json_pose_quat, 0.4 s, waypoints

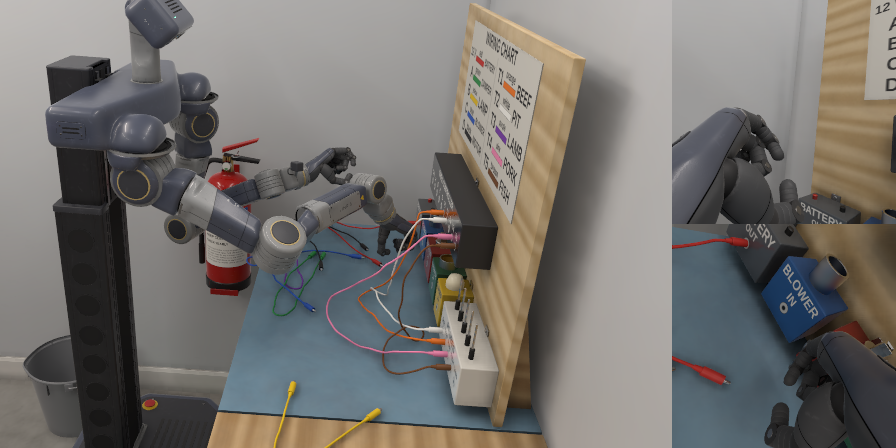R 622 64 62, -1 0 -100, 83 56 0, 10, tips 17 29 106, 17 65 108, 7 43 74, -10 40 66, -21 39 60. L 511 223 224, 94 10 -34, -17 -70 -69, 11, tips 18 -28 106, 18 -66 108, 6 -44 75, -10 -40 66, -21 -39 60. Base. Camera 465 -1362 786, 0 91 -41, 100 3 7
{"right": {"position": [0.622, 0.064, 0.062], "rotation": [0.004, -0.472, -0.882, 0.000], "gripper": 0.010, "thumb": [0.017, 0.029, 0.106], "index": [0.017, 0.065, 0.108], "middle": [0.007, 0.043, 0.074], "ring": [-0.010, 0.040, 0.066], "little": [-0.021, 0.039, 0.060]}, "left": {"position": [0.511, 0.223, 0.224], "rotation": [0.259, -0.765, 0.288, -0.515], "gripper": 0.011, "thumb": [0.018, -0.028, 0.106], "index": [0.018, -0.066, 0.108], "middle": [0.006, -0.044, 0.075], "ring": [-0.010, -0.040, 0.066], "little": [-0.021, -0.039, 0.060]}, "base": [0.000, 0.000, 0.000]}

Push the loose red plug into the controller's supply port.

{"right": {"position": [0.599, 0.106, 0.036], "rotation": [0.001, -0.428, -0.904, -0.001]}, "left": {"gripper": 0.012, "ring": [-0.010, -0.041, 0.066]}}
